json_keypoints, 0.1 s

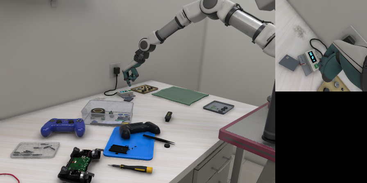R 1025 33 64, -13 -6 -99, 89 43 -14, 0, tips 21 44 80, 17 51 125, 6 44 74, -10 40 66. Camera 69 891 427, 69 -66 -30, -68 -73 4
{"arm": {"points": [1040.3, 40.7, 182.5, 1016.0, 28.7, 65.1, 1033.9, 37.3, 62.3], "thumb": [20.9, 44.4, 80.4], "index": [16.6, 51.3, 125.5], "middle": [6.0, 43.9, 74.4], "ring": [-10.0, 40.3, 66.3]}}

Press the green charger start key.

{"arm": {"points": [1020.8, 35.4, 211.8, 996.4, 23.4, 94.5, 1014.3, 32.0, 91.6], "thumb": [21.5, 44.3, 80.2], "index": [17.6, 48.3, 124.5], "middle": [5.9, 43.7, 74.7], "ring": [-9.9, 40.3, 66.2]}}
